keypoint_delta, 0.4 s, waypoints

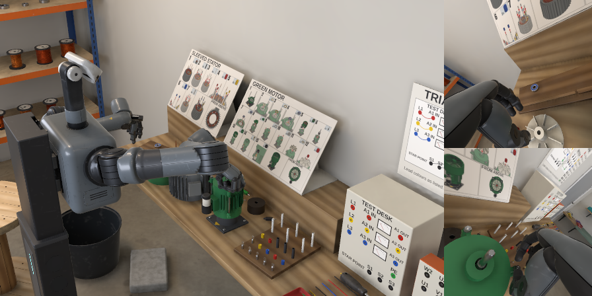R 33 1109 1698, -1 100 0, 92 1 -38, 4, tips 17 32 108, 25 61 109, 6 44 74, -13 40 67. L -388 1174 2236, 0 100 -1, -21 -1 -98, 36, tips 17 -20 123, 26 -73 125, 6 -73 125, -13 -40 67. Base. Camera 1292, 0 48 88, 100 0 0

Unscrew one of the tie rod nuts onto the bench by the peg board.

R499500500506500499495500499t500500500i500500500m500500500r500500500 L500500500501499504500499495t500500500i500501500m500500500r500500500 B500500500
